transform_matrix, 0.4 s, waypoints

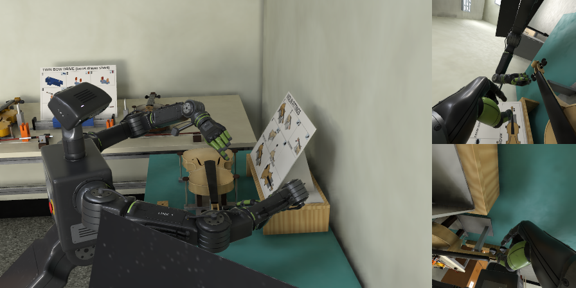R 478 -195 120, -56 83 -5, -4 -9 -100, 8, tips 15 30 124, 16 64 125, 7 43 73, -10 41 64, -22 39 58. L 512 -23 231, 42 -45 -78, 29 89 -36, 10, tips 15 -29 124, 15 -65 125, 6 -44 74, -10 -40 66, -21 -39 60. Base. Camera -164 -1473 931, 37 85 -38, 91 -41 -2
right matrix: 0.828 -0.040 -0.559 0.478 0.554 -0.089 0.828 -0.195 -0.083 -0.995 -0.051 0.120; gripper: 0.008; thumb: 0.015 0.030 0.124; index: 0.016 0.064 0.125; middle: 0.007 0.043 0.073; ring: -0.010 0.041 0.064; little: -0.022 0.039 0.058
left matrix: -0.859 0.286 0.425 0.512 0.071 0.888 -0.455 -0.023 -0.507 -0.360 -0.783 0.231; gripper: 0.010; thumb: 0.015 -0.029 0.124; index: 0.015 -0.065 0.125; middle: 0.006 -0.044 0.074; ring: -0.010 -0.040 0.066; little: -0.021 -0.039 0.060
base: 0.000 0.000 0.000

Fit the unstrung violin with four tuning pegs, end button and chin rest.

right matrix: 0.827 -0.040 -0.561 0.477 0.556 -0.088 0.826 -0.195 -0.082 -0.995 -0.051 0.120; middle: 0.007 0.044 0.074; ring: -0.010 0.040 0.065; little: -0.021 0.040 0.059
left matrix: -0.859 0.286 0.425 0.512 0.071 0.888 -0.454 -0.023 -0.507 -0.360 -0.783 0.231; gripper: 0.011; ring: -0.010 -0.040 0.065
